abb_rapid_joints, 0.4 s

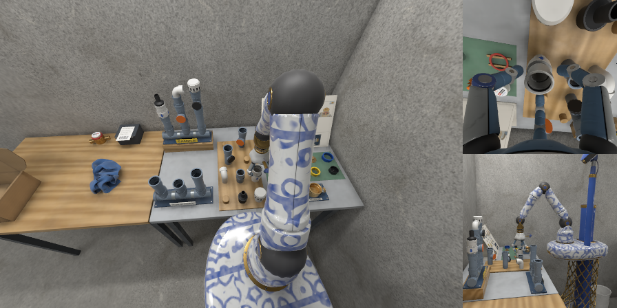R joints 12 29 -3 122 3 29 -77, 431 -101 101, 0 0 -100, 51 86 0, 63, tips 0 -39 147, 35 20 147, -35 20 147. Torso joints 588. Base. Camera 14 133 797, 60 -15 -78, -24 -97 0
MoveAbsJ [12.4,28.8,-3.1,121.9,2.6,29.4,-76.8], vmax, fine, tool0;
g_MoveTo 63.4;
Set_thumb [0.0,-39.0,146.8];
Set_index [34.8,19.9,146.6];
Set_middle [-34.6,20.0,146.8];
Set_torso [587.6];
Set_base [0.0,0.0,0.0];

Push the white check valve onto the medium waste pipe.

MoveAbsJ [12.7,30.8,-2.8,122.1,2.7,27.0,-76.9], vmax, fine, tool0;
g_MoveTo 26.5;
Set_thumb [0.0,-25.2,146.8];
Set_index [21.0,12.3,146.6];
Set_middle [-20.7,12.4,146.8];
Set_base [0.1,0.0,0.0];
